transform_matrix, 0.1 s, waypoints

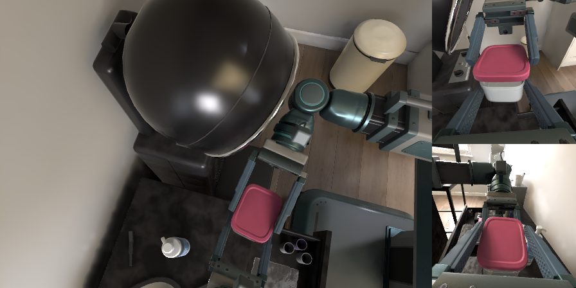R 510 45 298, 18 95 -25, 98 -18 0, 77. L 512 62 245, -7 -88 -47, -100 8 0, 68. Camera 556 111 796, 12 -34 -93, -96 -27 -2
right matrix: 0.044 0.983 0.177 0.510 0.246 -0.183 0.952 0.045 0.968 0.002 -0.250 0.298; gripper: 0.077
left matrix: -0.034 -0.997 -0.069 0.512 -0.471 0.077 -0.879 0.062 0.882 0.003 -0.472 0.245; gripper: 0.068

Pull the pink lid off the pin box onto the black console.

right matrix: 0.042 0.983 0.178 0.509 0.227 -0.183 0.957 0.045 0.973 0.000 -0.231 0.303; gripper: 0.068
left matrix: -0.032 -0.997 -0.067 0.512 -0.472 0.074 -0.879 0.062 0.881 0.003 -0.473 0.245; gripper: 0.058
